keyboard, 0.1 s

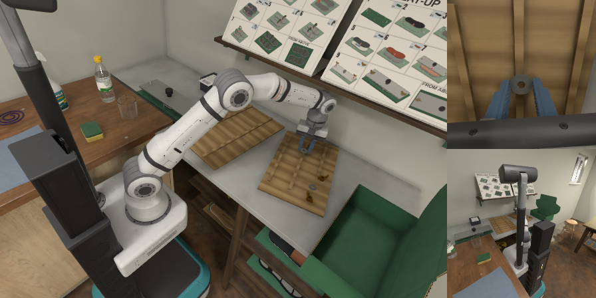R 394 669 757, 1 100 -1, -93 1 37, 29. Base. Camera 711, 6 68 73, 100 -8 0

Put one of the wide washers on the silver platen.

> a20 r1 w13 x9
